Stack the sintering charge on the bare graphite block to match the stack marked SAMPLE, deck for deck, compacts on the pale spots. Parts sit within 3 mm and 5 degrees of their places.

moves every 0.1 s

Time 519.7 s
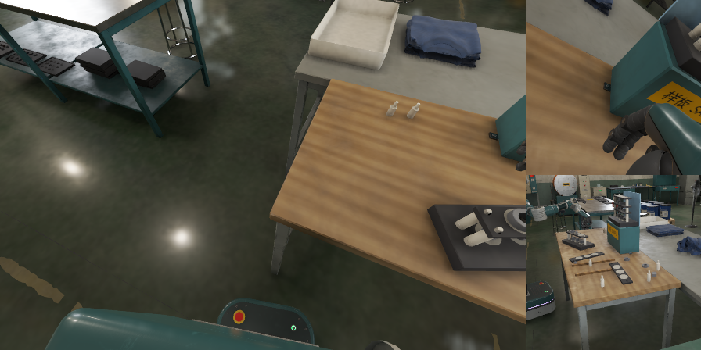C557 R635593321500600499570501572034t515522625i523570626m507571626r490541565l478539558e628555217

R489505552501505499500e499473552
R489505551501504500500r500499501e495475552
R489504551501504500500e491479553
R489506551500505499500e487484555
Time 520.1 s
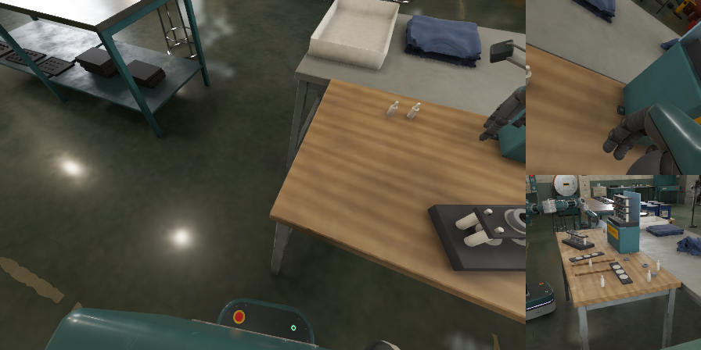C557 R630595343499600499574501567034t515522625i523570626m507571626r490540566l478539560e627545240

R489506551500505499500e483488556
R489506551501505499500e480493554
R490506551501504499500e476497553
R490507551501504499500e472501554
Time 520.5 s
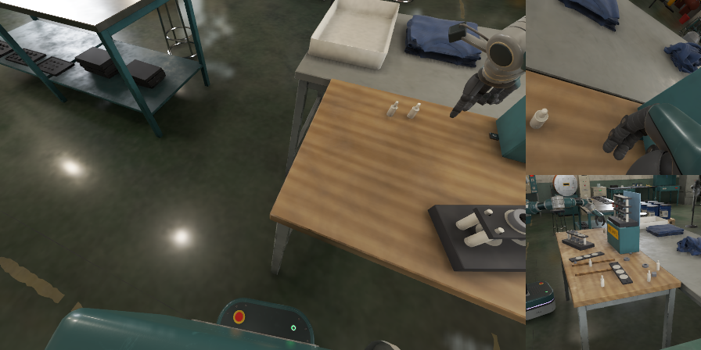C557 R626598362500600499578501563034t515522625i523570626m507571626r490540566l478539560e618541262

R489508551501504500500e468507554
R489509549501504500500e464511552
R491511545500503499500
R493512533
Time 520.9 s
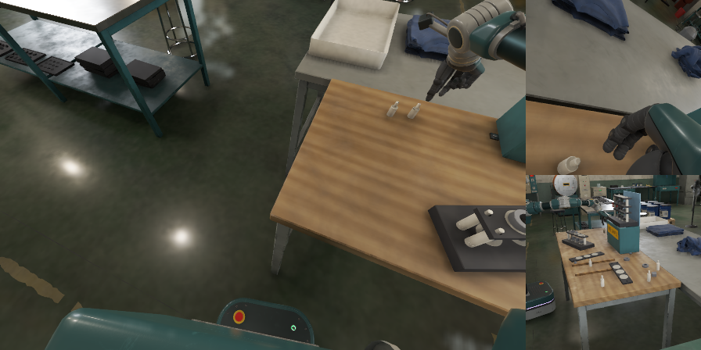C557 R622603384499600499581501558034t515522625i523570626m507571626r490540566l478539560e604544283

R495513520501501499500
R499508507
R499502501
hold
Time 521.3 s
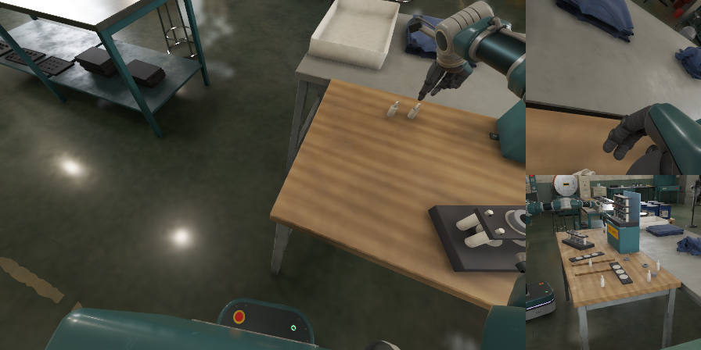C557 R621607388500600500582501558034t515522625i523570626m507571626r490540566l478539560e598548289

hold
R498509498
R497519497
R498528497
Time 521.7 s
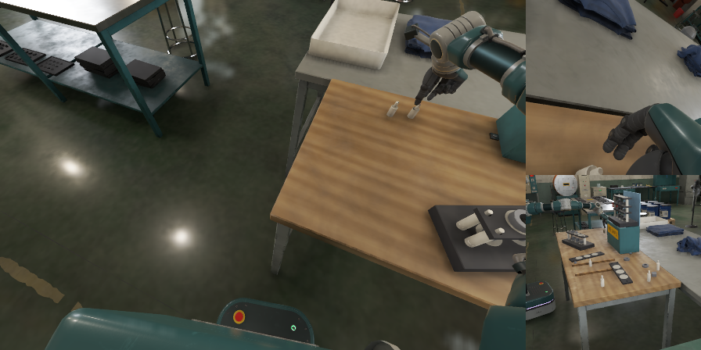C557 R621612388500600500582500558034t515522625i523570626m507571626r490540566l478539560e599550289

R499528498
R499524499
R498517499
R498509498
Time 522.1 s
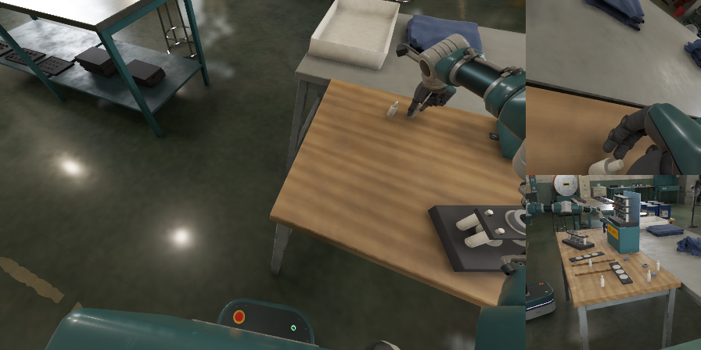C557 R621621388500600500582501558034t515522625i523570626m507571626r490540566l478539560e598555290

hold
hold
Rt500504500i500496500m500497500
Rt500506500i500494500m500494500
Ri500494500
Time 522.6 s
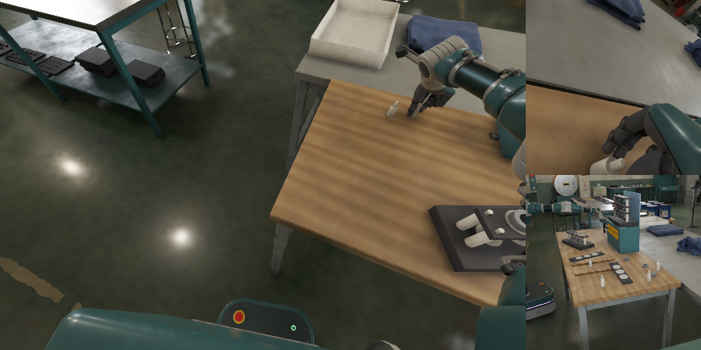C557 R621622388500600500582500558030t515524625i523568626m507569626r490540566l478539560e598556290

Rt500505500i500494500m500494500
Rt500505500i500494500m500494500
Rt500505500i500494500m500494500
Rt500505500i500493500m500494500
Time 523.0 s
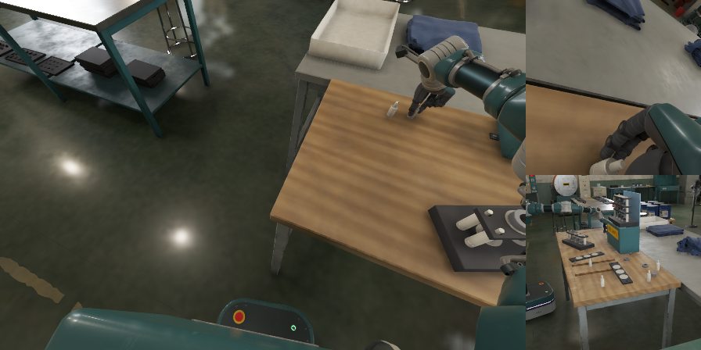C557 R621622388500600500582500558015t515530625i524561626m507561626r490540566l478539560e598556290

Rt500503499i500497499m500498499
Rt500509497i499496498m499497498r500500499l501500499
Rt501515495i499494497m499495497r500500497l501500497
R499497499t502516495i499493497m499494497
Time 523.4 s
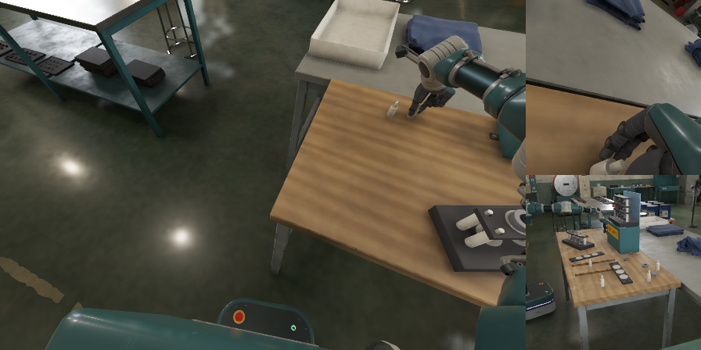C557 R621622388500600500582501558013t515532624i524559626m506560625r490540564l479539558e598556290

R498490498i499491497m500493497r500500497l501500497e498493501
R498481495500499500500r500500497l501501497
R497473482500497500500
R497470467500494500500r500500497l500500498
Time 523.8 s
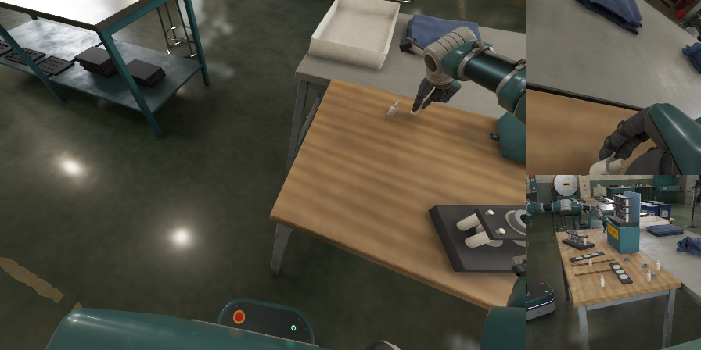C557 R620615385500600500580500559012t515532624i525559626m506559625r490540561l479540555e602550286

R496472454500490500500l500500498
R495476448500485500500r500501497l500500498
R493480445500482501500e536491442
R493483445500482501500e531496439
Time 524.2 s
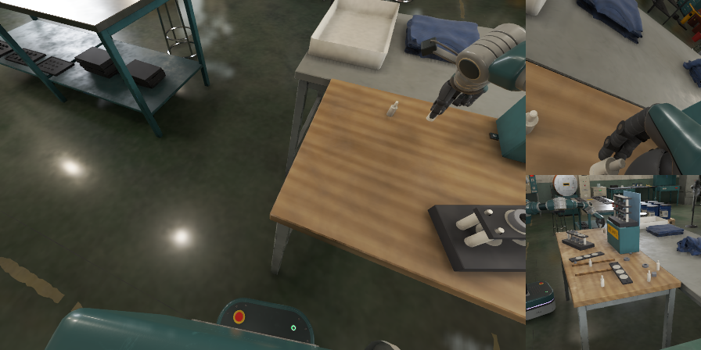C557 R619605365501600501568499574012t515532624i525559626m506559625r491541558l479540552e618543264

R493485444499482501500r499501499l500501499e526503439
R493486444499481501500e521509440
R493486444499481501500e516512440
R493486444499481501500r500502499l500501499
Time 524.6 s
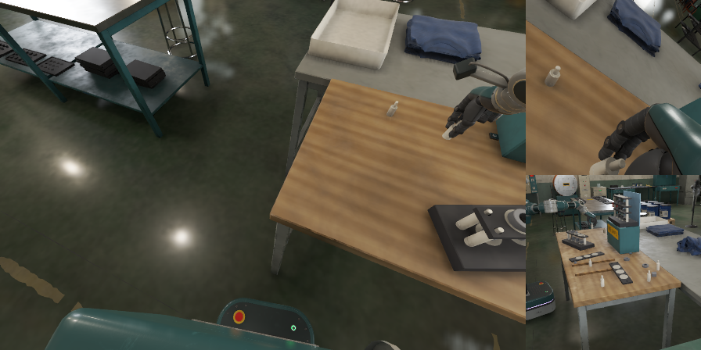C557 R617599343501600501546499589012t515532624i525559626m506559625r490541557l479541552e627546239

R493486444499481501500
R494486444499481501500
R494485444499481501500
R494485444500481501500
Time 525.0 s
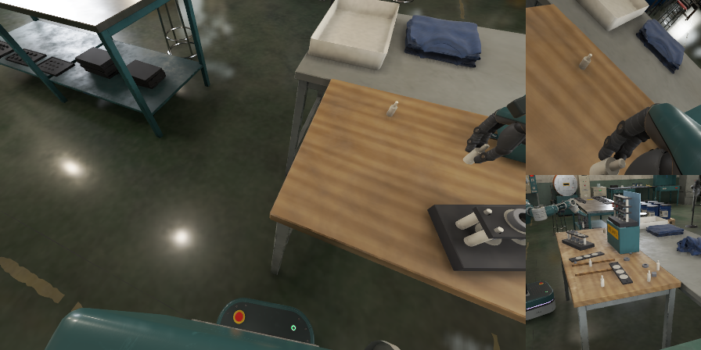C557 R615593320500600501522499598012t515532624i525559626m506559625r490543556l478542551e628556215

R494486444500481500500
R494488444499482500500e486534455
R494490445499484501500e483534460
R494493448499487501500e481532464
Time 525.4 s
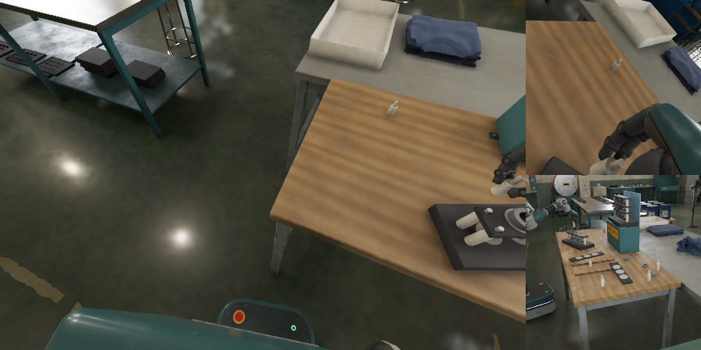C557 R613588297501600501497499600012t515532624i525559626m506559625r490543556l478542551e623570196

R495499459499492500500e482525470
R497504472499496500500
R498504487
R499502496
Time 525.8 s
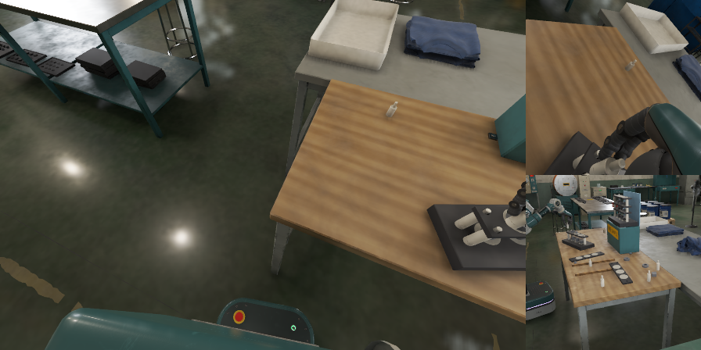C557 R612589285501600501490499599012t515532624i525559626m506559625r490543556l478542551e617578187

hold
Rt503515496i497491497
hold
hold
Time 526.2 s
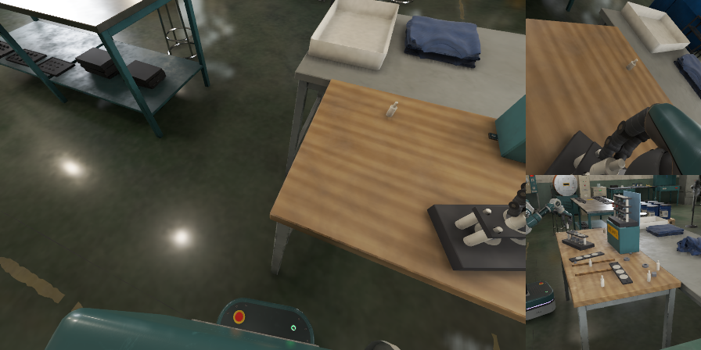C557 R612589285501600500490500599012t516532624i524559626m506559625r490543556l478542551e617578187

R499507499
R499514500
R499515500
R499511500
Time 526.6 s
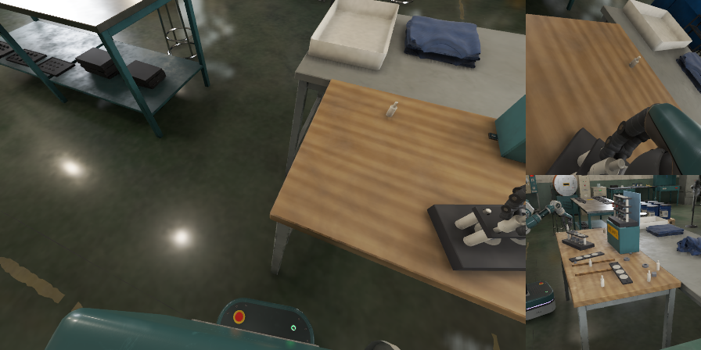C557 R612594285501600500490500599012t516532625i523560626m506559625r490543556l478542551e616578185

R499510499
R499508500
R499504500
hold
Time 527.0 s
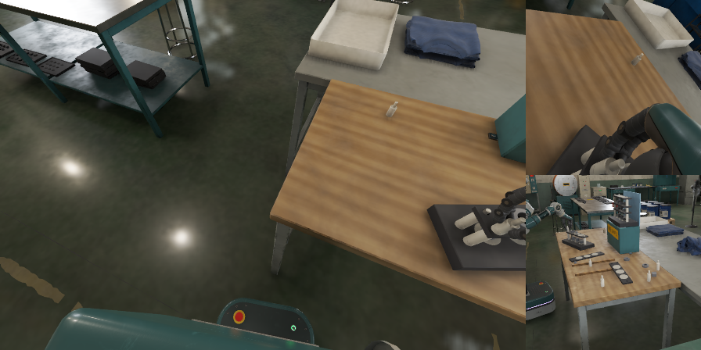C557 R613597285501600500490500599012t516532625i523559626m506559625r490543556l478542551e615579184

hold
R499502500t501511497i499492498m500496499
Rt500504499i500497499m500499499
Rt500499500i500501500m500501500
R499501500t500499500i500502500m500501500
Rt500498500i499502500m500502500
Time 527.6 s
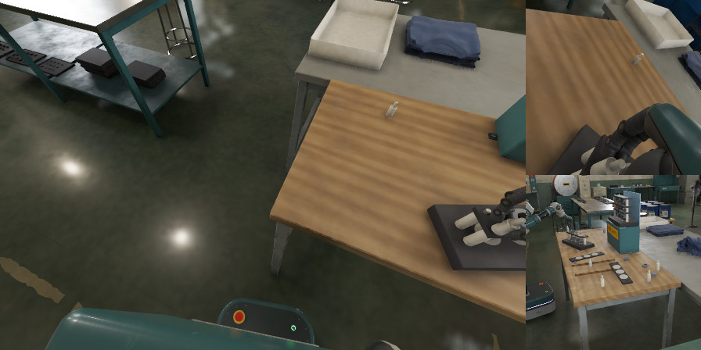C557 R613597285501600500490500599015t516530625i524561626m506560625r490543556l478542551e615579184

R499498500t500498500i499502500m500503500
R499490500t500495500i500506500m500507500r500499501l500499501e502502504
R499479501t500493499i500509499m500510500r500499502e505500508
R499467506500501500500r500498506l500499504e511492516
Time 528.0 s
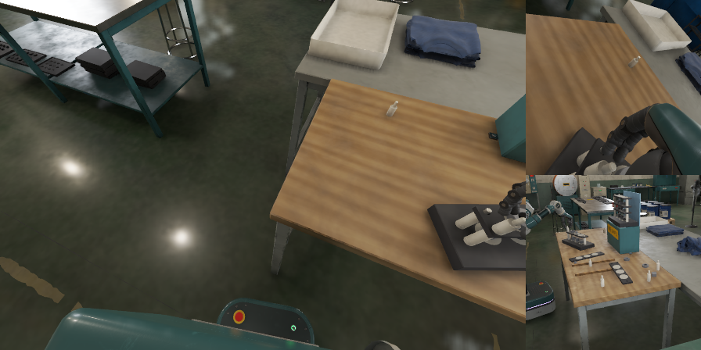C557 R612591285501600500490500600030t516524624i523568625m506569625r490542557l478541552e616579186

R498462513500502500500t499497500i500504500m500504500r500499504e515483522
R498471529500505500500l501499506e519475531
R497486545500509500500r500498503
R496500554499514500500r500498503l501499504
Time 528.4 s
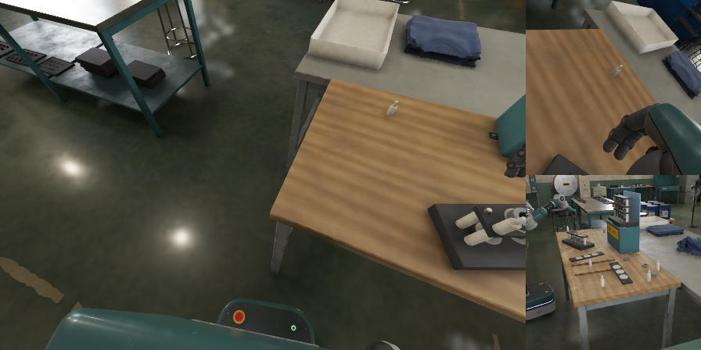C557 R612581299500600500499500600034t515522625i523571626m506571625r490540563l479539558e624568198

R495508555500517499500r500499503
R495511554500518499500
R495512553501519499500r500501501
R496512554501519499500r500501501e503471550
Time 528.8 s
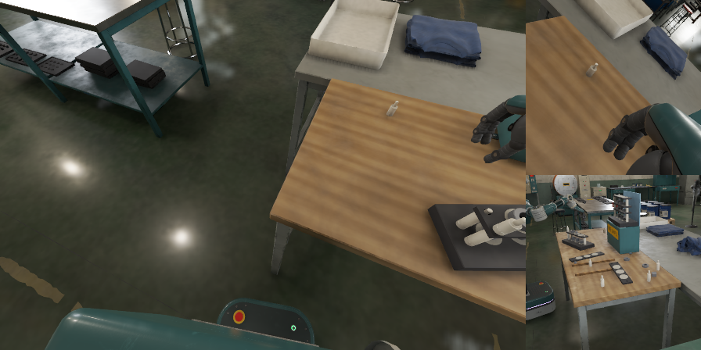C557 R609586321500600499525501597034t515522625i523571626m506571625r490540565l479539560e628555217

R496512554501518499500r500501501e499471553
R496511553501518499500
R496512553501518499500
R497512553501519499500
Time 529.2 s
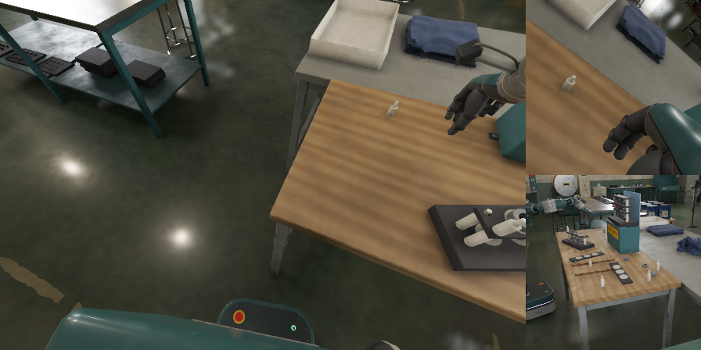C557 R608591344499600499548501588034t515522625i523571626m506571625r490540566l479539560e627544240

R497511554501519499500
R496511553501518499500e475488560
R496511553501518499500
R496511553501518498500
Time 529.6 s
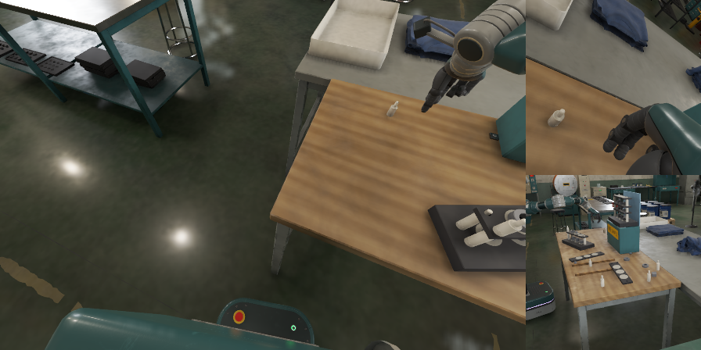C557 R606596367499600500569501572034t515522625i523571626m506571625r490540566l479539560e617539265

R496512553501517499500
R497514551501514499500
R497516546501510499500
R498518533500506499500
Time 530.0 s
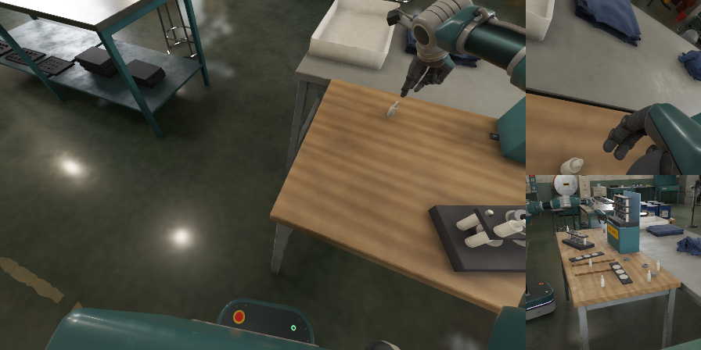C557 R605602387499600500581501559034t515522625i523571626m506571625r490540566l479539560e600544287

R499517519e476512521
R500510507e488506510
R500503501
hold
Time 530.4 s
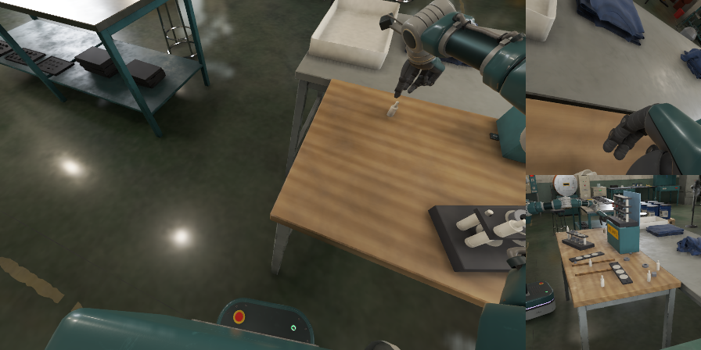C557 R605606390499600500582501558034t515522625i523571626m506571625r490540566l479539560e594547292

hold
R499509498
R499520496501500499500
R499528496
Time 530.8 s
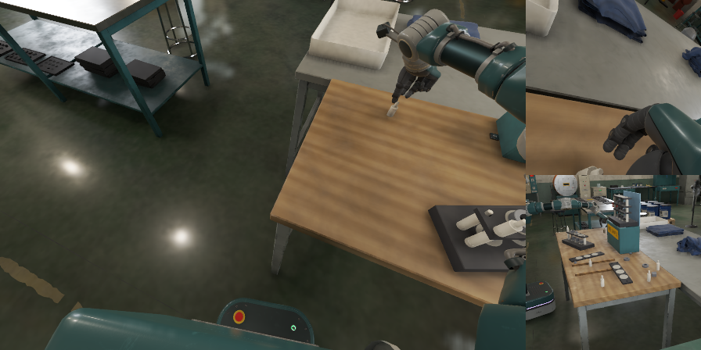C557 R605612390500600500582500558034t515522625i523571626m506571625r490540566l479539560e595549292

R499529498
R499525499
R499518499500499500500
R499508499
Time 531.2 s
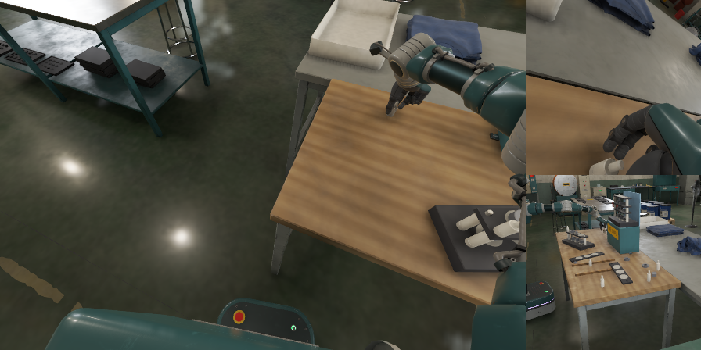C557 R605622390500600500581500558034t515522625i523571626m506571625r490540566l479539560e595554292

hold
hold
Rt500504500i500496500m500498500
Rt500506500i500494500m500496500
Ri500494500m500496501
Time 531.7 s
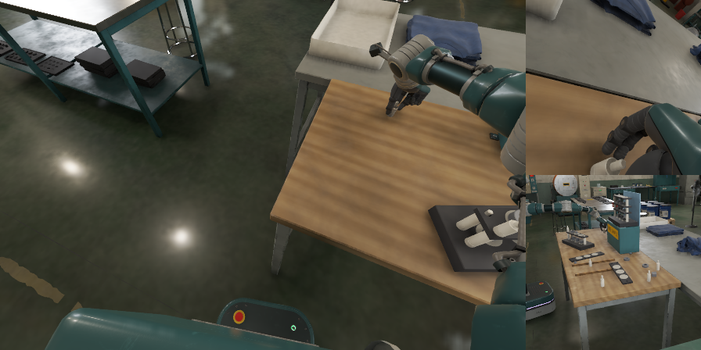C557 R605622390500600500581500558026t515527625i523566626m506568625r490540566l479539560e595555293

Rt500505500i500494500m500496500
Rt500505500i500494500m500495500
Rt500505500i500494500m500494500
Rt500505500i500494500m500495500
